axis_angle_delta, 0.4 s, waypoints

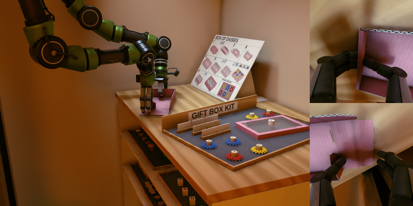R 507 -57 28, -3 -5 -100, -44 -90 5, 73, tips 0 -46 146, 12 45 146, -12 45 146. L 637 153 10, 10 19 -98, -44 -87 -22, 1, tips 0 9 126, 12 -9 128, -12 -8 128. Base. Camera 174 -1280 413, 27 92 -28, 96 -29 -3

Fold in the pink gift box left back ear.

right position: 0.7 4.7 0.1; rotation: -0.02 -0.90 -0.44 0.1; gripper: 8.0; thumb: 0.0 -0.4 0.0; index: 0.0 0.3 0.0; middle: 0.0 0.3 0.0
left position: 0.0 0.0 -0.4; rotation: 0.64 0.33 0.69 0.2; gripper: 0.0; thumb: 0.0 -0.6 -0.2; index: 0.0 1.1 -0.8; middle: 0.0 1.0 -0.7
base: 0.0 0.0 0.0
